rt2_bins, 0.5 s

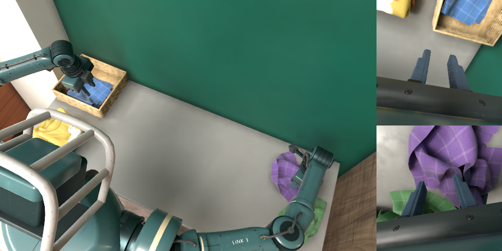R 499 -557 839, -1 -1 -100, 94 -34 -1, 46. L 456 251 999, 15 -7 -99, 99 4 14, 30. Base. Camera -15 -286 1911, 46 15 -88, 39 -92 5

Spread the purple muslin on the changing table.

0 133 138 100 128 128 161 155 128 128 128 128 128 128 185 128 128 128
